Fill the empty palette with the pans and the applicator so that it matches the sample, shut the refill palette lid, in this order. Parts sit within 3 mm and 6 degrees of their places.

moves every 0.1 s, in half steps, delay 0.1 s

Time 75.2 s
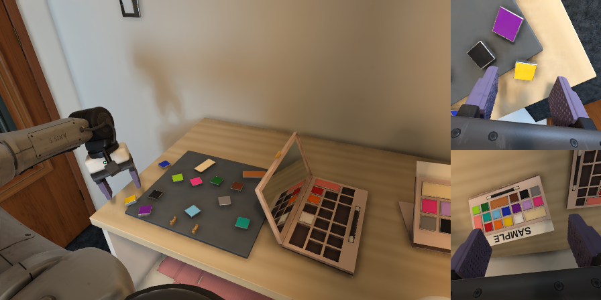C533 R603552339500600500409500542094e655517277 L431615384522597489408518465063e409551310

hold
L507520493496498498484
L513538488492498497500
L513536488
L507522495498500498500
L504514498
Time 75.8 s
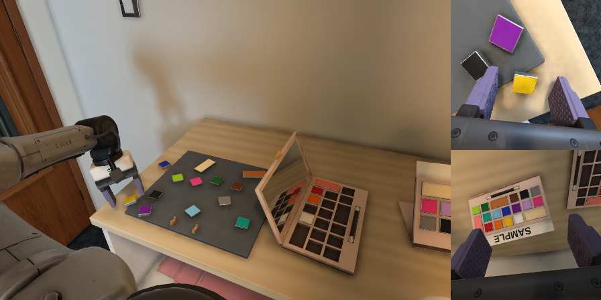C533 R603552339500600500409500542094e655517277 L433621382524596486408517464056e410552312

L502510500500500500460
L502508500500500500460
L500504500500500500462
hold
hold
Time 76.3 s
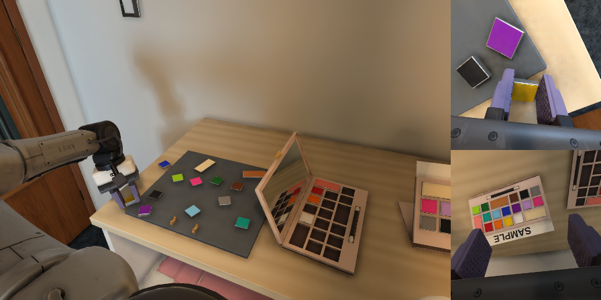C533 R603552339500600500409500542094e655517277 L434623382524596486408518464029e410553312

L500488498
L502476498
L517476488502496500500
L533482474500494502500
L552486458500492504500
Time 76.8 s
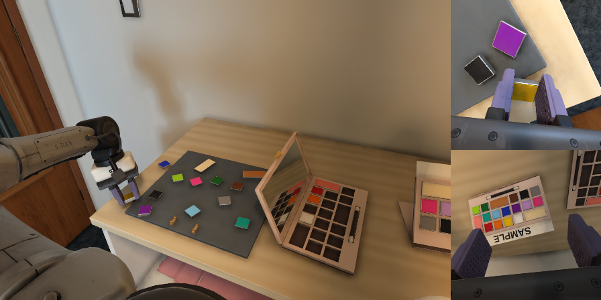C533 R603552339500600500409500542094e655517277 L437619379524596487409517462029e408552309

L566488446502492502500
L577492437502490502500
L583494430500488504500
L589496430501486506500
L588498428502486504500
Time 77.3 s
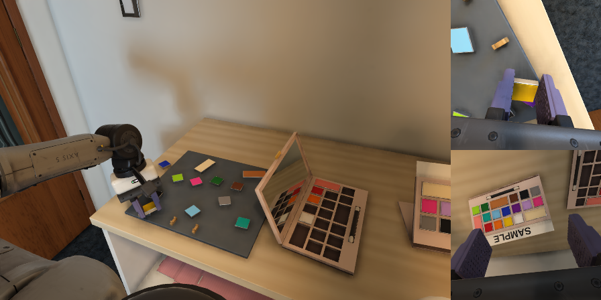C533 R603552339500600500409500542094e655517277 L458616362520597491413514453027e404551301

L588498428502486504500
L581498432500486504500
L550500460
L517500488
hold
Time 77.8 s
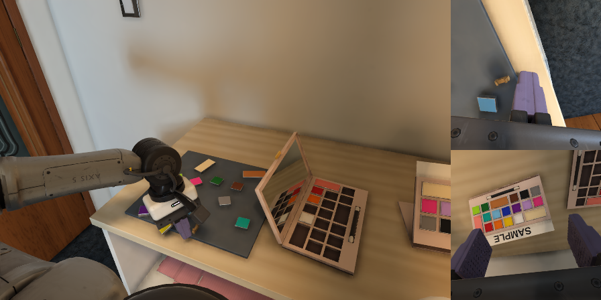C533 R603552339500600500409500542094e655517277 L474616349519598494417513446000e404551301

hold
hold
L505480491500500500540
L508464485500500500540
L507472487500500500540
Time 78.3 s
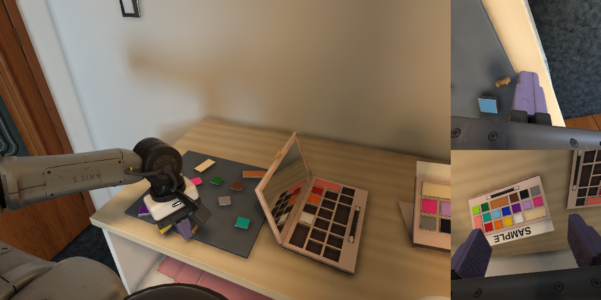C533 R603552339500600500409500542094e655517277 L474613348519598494417513445000e403550300

L504490496500500500540
L502498500500500500540
L500500500500500500540
L500500500500500500540
L500500500500500500536
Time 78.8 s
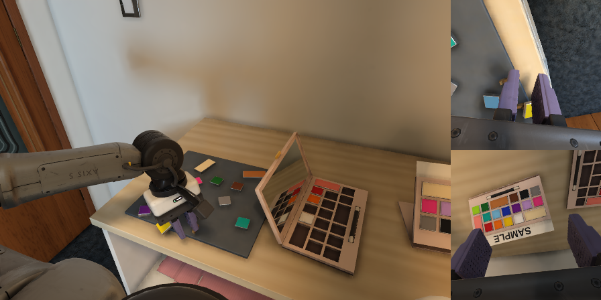C533 R603552339500600500409500542094e655517277 L475611347519598494417513446028e403550300

hold
hold
hold
L494500505498478496504
L487500510495454491500
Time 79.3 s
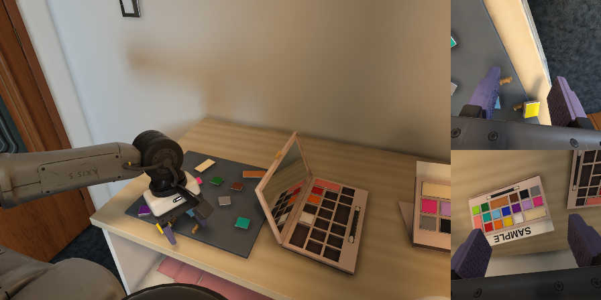C533 R603552339500600500409500542094e655517277 L475611347519598494418513444063e403550299

L477498513492436487500
L474498517494426483500
L468498522498420480500
L464500522500420482500e480498450
L465504524502420482500e484502451
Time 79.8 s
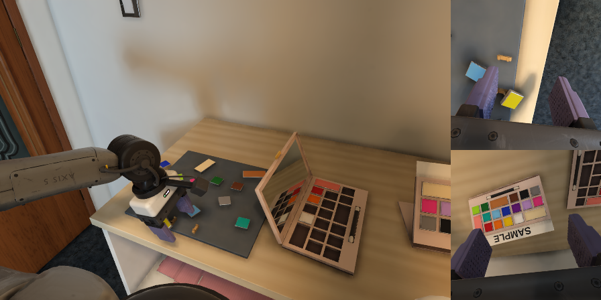C533 R603552339500600500409500542094e655517277 L468610352533594507471518406063e399549288

L466508524504420481500
L470512522506420483500
L474514517508422485500
L481512512511432487500e493506477
L487508510511446489500
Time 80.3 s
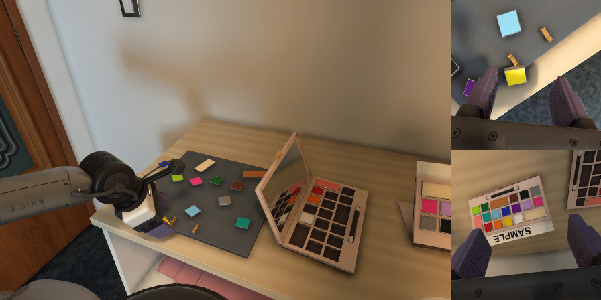C533 R603552339500600500409500542094e655517277 L460613358530587540548522415063e396548279

L495504507505468493500
L498502502502488498500
hold
hold
L505518511498500500484
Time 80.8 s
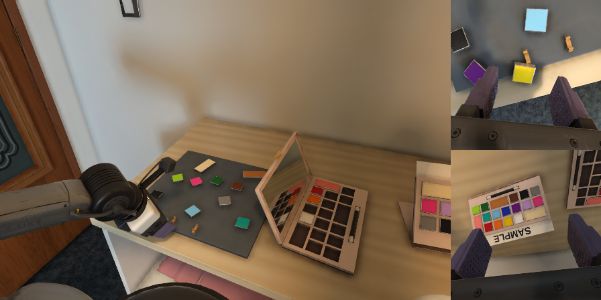C533 R603552339500600500409500542094e655517277 L459614358527584546561523424063e396549278

L510534521
L510530519
L505520511
L503514506
L503510506500500500460
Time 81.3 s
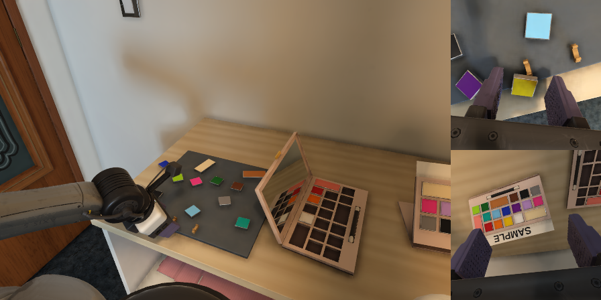C533 R603552339500600500409500542094e655517277 L461620362527585546561522424047e398550285

L502506504500500500460
L500502502500500500461
L500500500
hold
hold
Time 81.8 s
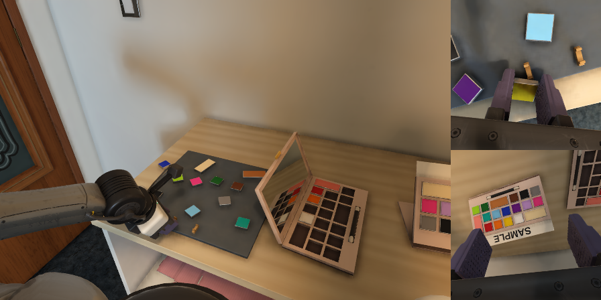C533 R603552339500600500409500542094e655517277 L461621363527585546561522424029e398550286

L500486500
L504470498498502500500
L515466490494512503500
L532472480491522507500
L553480468487534512500
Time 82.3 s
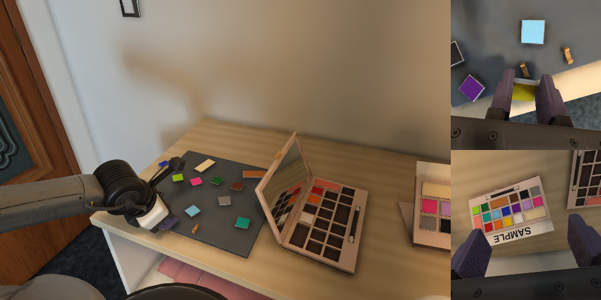C533 R603552339500600500409500542094e655517277 L464615361528587540553521418029e398549286

L571486456483544514500
L587494450484548516500
L593498449486546518500
L595502447486546520500
L594502445488546519500
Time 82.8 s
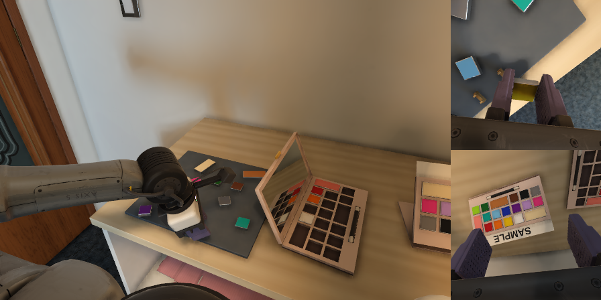C533 R603552339500600500409500542094e655517277 L487613347525595516512513402029e405551303

L594502443490546521500
L594500443490548521500e579512610
L595500449493548523500e595510614
L594500459497544523500e613506612
L600502477496540519500e629504604
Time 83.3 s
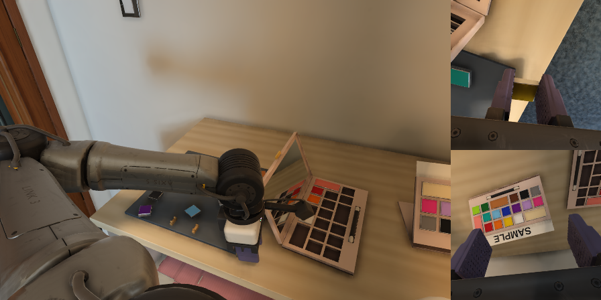C533 R603552339500600500409500542094e655517277 L512614334508600502467504406029e428554332

L602500498498534516500
L594498530499520510500
L585500557500508504500
L570500581
L555502592
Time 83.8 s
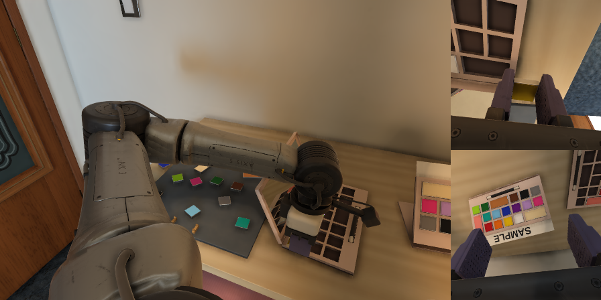C533 R603552339500600500409500542094e655518277 L538614346499600500452499412029e456555349

L548504599
L543508598e550500514
L538512586e548496513
L530516573e541506509
L520518552e527512505
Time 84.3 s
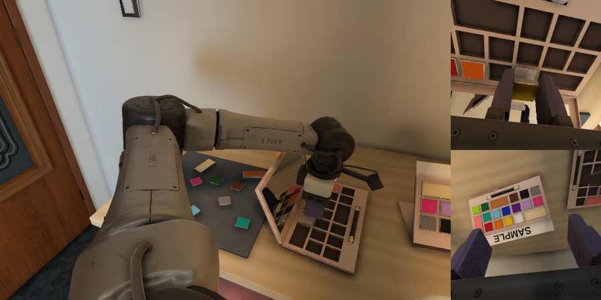C533 R603552339500600500409500542094e655517277 L548616367500600499452499412029e469555352

L512516533
L506512517
L501510506
hold
L498504500
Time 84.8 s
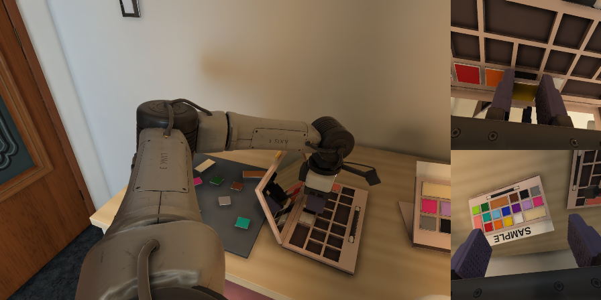C533 R603553339500600500409500542094e655517277 L550619371500600500452500412029e471557353

hold
L500502500
hold
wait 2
L500506500500502500500
L500512500
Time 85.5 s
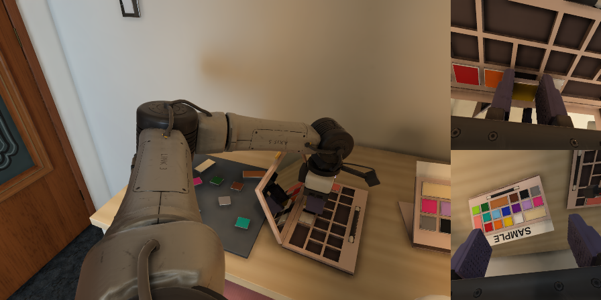C533 R603552339500600500409500542094e655517277 L549620371500600500451500413029e471558353

L500516500
L502514500
hold
L500502500
hold
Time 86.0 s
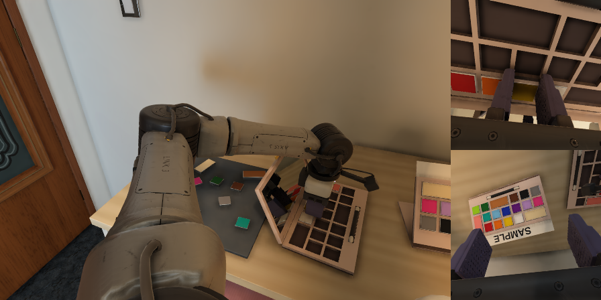C533 R603552339500600500409500542094e655517277 L550623371500600500451500413029e472559353

hold
L500500500500500500510
L500500500500500500508
hold
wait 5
L500488500
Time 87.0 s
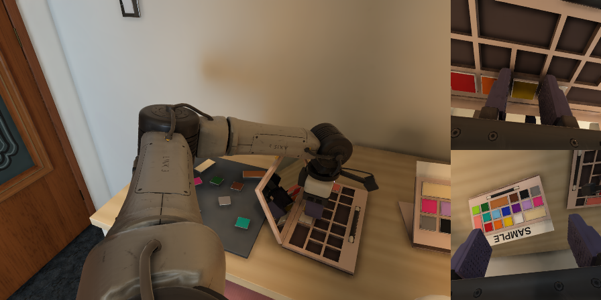C533 R603552339500600500409500542094e655517277 L550623371500600500451500413037e472559353

L500476500500500500540
L498462502
L494452505500502500500
L489434507
L483418512500504500500
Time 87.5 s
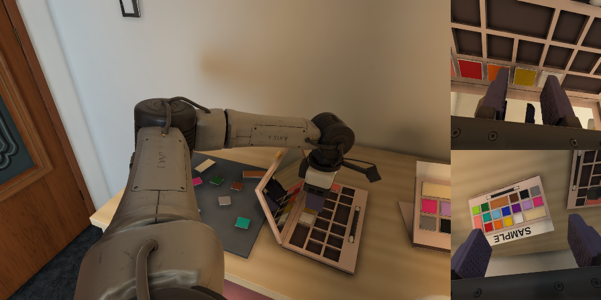C533 R603552339500600500409500542094e655517277 L549613372500600500450500413050e470554353

L474408517500504500500
L466404524500504500500
L455406531500504500500e471452491
L446414538498504500500
L435428546500504500500
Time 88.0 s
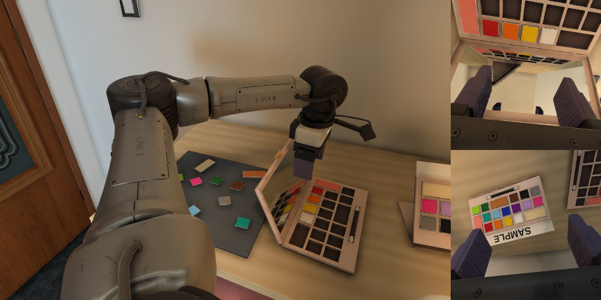C533 R603552339500600500409500542094e655517277 L540588378500600500447500415077e461542350

L425442553500504502500
L418458558500504502500
L414472560500504500500
L412488560500504500500
L410500563500504500500
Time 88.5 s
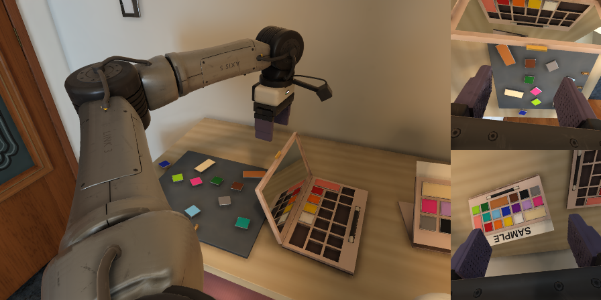C533 R603552339500600500409500542094e655517277 L519576393500600500444500417077e451540346

L410514563500504500500
L412524560500504502500
L418542556500504502500e487510495
L425558553502504500500
L433570548502504500500
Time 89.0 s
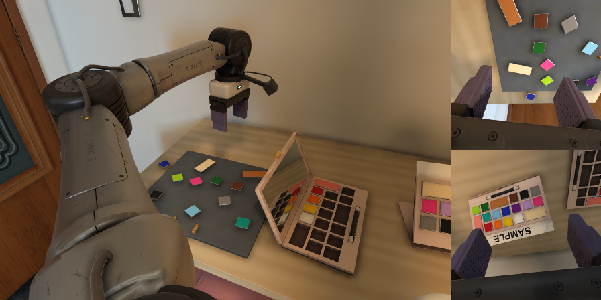C533 R603553339500600500409500542094e655517277 L495583409500600499441499419077e446543344

L442584541500504500500
L455596531500506502500
L466600524
L478592517502504500500
L485578510
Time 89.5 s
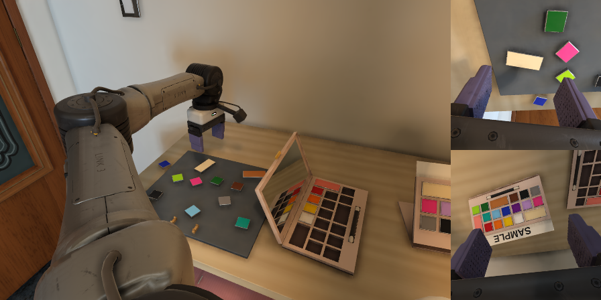C533 R603552339500600500409500542094e655517277 L482606418500600499437499422077e447553345

L493556505500502500500
L496538504500502500500
L498518502
hold
L500500500
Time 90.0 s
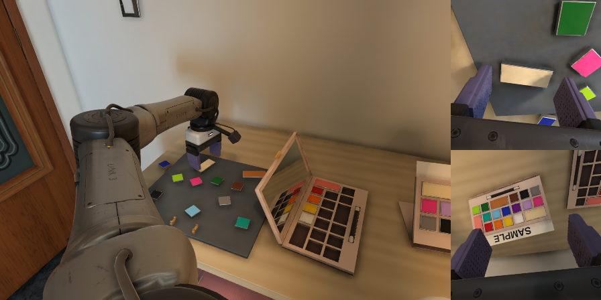C533 R603552339500600500409500542094e655517277 L480618419500600500436500423077e448557345

hold
L502502500
L500512500
L500524500
L500524500
L500518500500500500460
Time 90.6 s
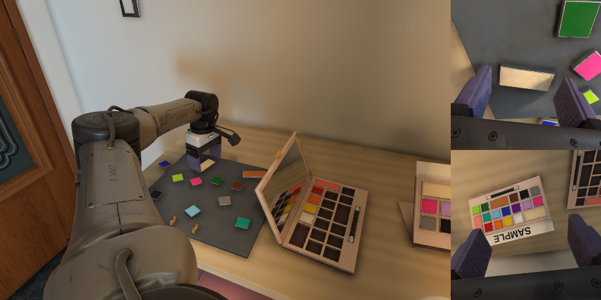C533 R603552339500600500409500542094e655517277 L481622419500600500436500423077e449559345

L500510500500500500460
L500504500500500500460
L500502500500500500460
L500500500500500500490
L500500500500500500490
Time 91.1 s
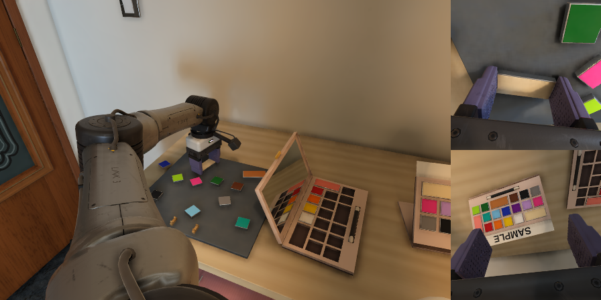C533 R603552339500600500409500542094e655517277 L481623419500600500436500423065e450560346

L500500500500500500490
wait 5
L500486500
L500470498
L499458492500498500500
L500454482
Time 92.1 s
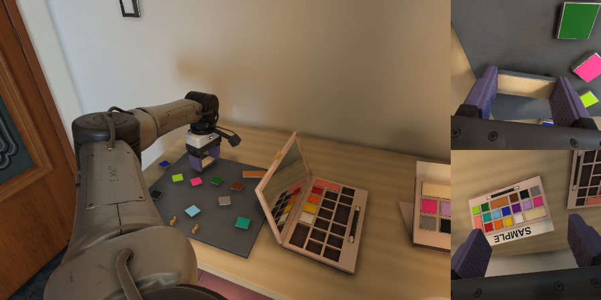C533 R603552339500600500409500542094e655517277 L481617418500600500436500423065e448557345

L502448464500498500500
L502442443500498500500
L503446421500498500500e433468461
L503456407500496500500
L504470397498496500500
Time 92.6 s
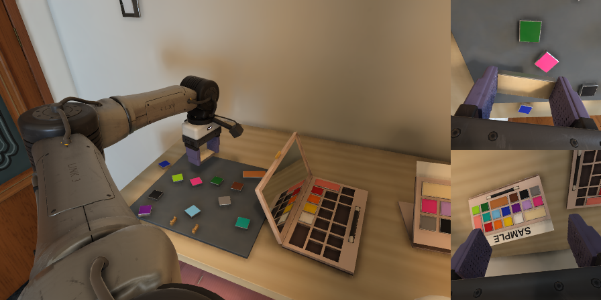C533 R603552339500600500409500542094e655517277 L481604402500600501438501421065e433550336

L506482393498496500500
L506492391498496500500
L506496391498496498500
L512500390498496498500
L518502391498496500500
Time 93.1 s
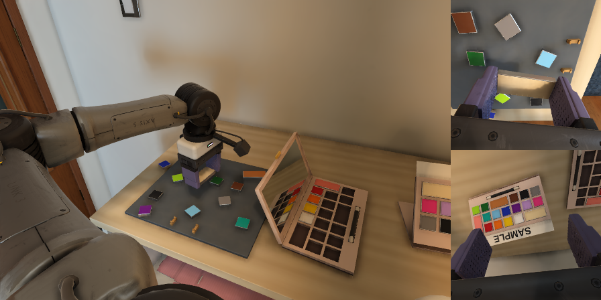C533 R603552339500600500409500542094e655517277 L483601373500600501441501419065e418550323

L526502392498496500500
L535500397
L547500402498496500500
L560500407
L571502417500496500500e533496541
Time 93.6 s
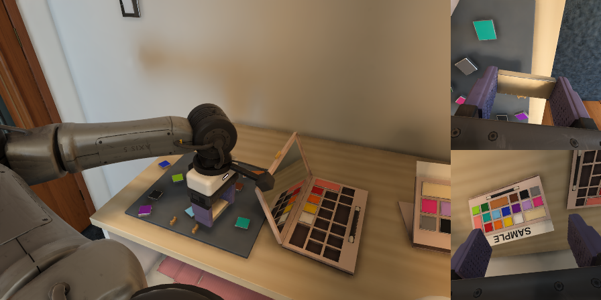C533 R603552339500600500409500542094e655517277 L496601344499600500444500417065e416550321

L580502428500496498500e553494556
L590500439498496498500e572496570
L597500449
L603500466500496500500
L603500486500496500500
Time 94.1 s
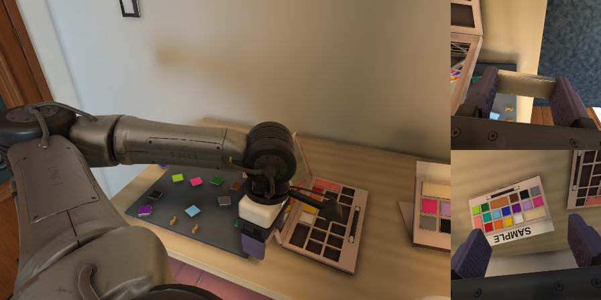C533 R603552339500600500409500542094e655517277 L518601331499600500447500415065e437550339

L588502526
L568506563500496498500e564496531
L546526583
L532548583500496498500
L519562564
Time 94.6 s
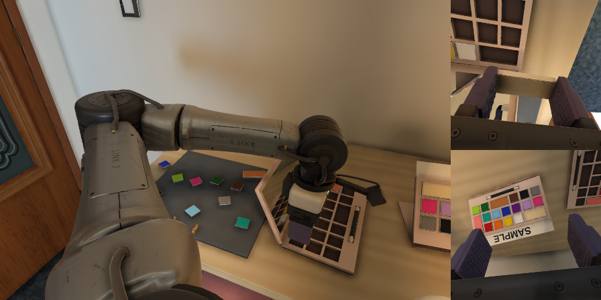C533 R603552339500600500409500542094e655517277 L535606345500600499450499413065e454552348

L511564545502498500500
L505552528502498500500
L502536516
L499522506
L498512502
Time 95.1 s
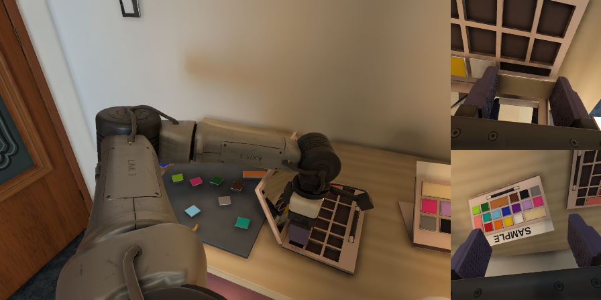C533 R603552339500600500409500542094e655517277 L537618352500600500451500413065e457558349

L498506500
hold
L500502500
hold
hold
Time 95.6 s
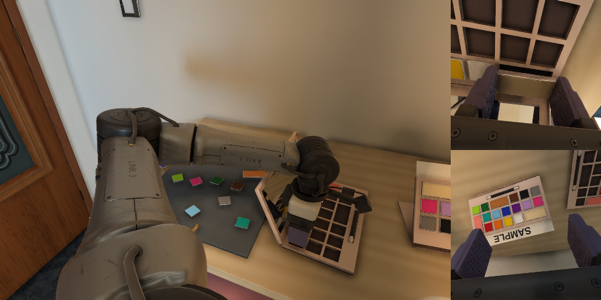C533 R603552339500600500409500542094e655517277 L537619352500600500451500413065e457558348

hold
L500506502500498500500
L500512502
L500514500
L500512500
L500508500
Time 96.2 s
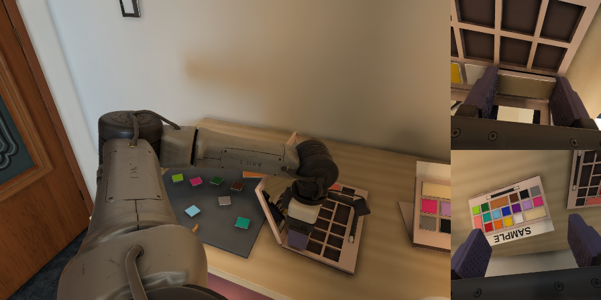C533 R603552339500600500409500542094e655517277 L537622353500600500452500412065e457560348

hold
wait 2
L500500500500500500510
L500500500500500500508
hold
hold
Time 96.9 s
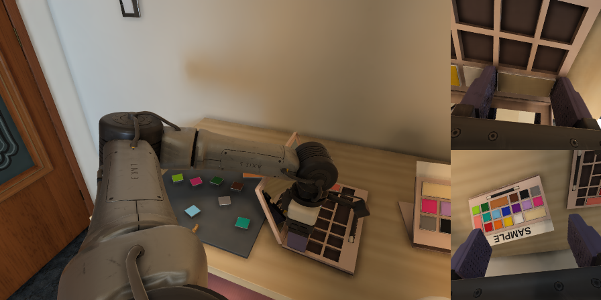C533 R603552339500600500409500542094e655517277 L537623353500600500452500412075e457560348

hold
hold
hold
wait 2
L500488500
L500476498500500500474
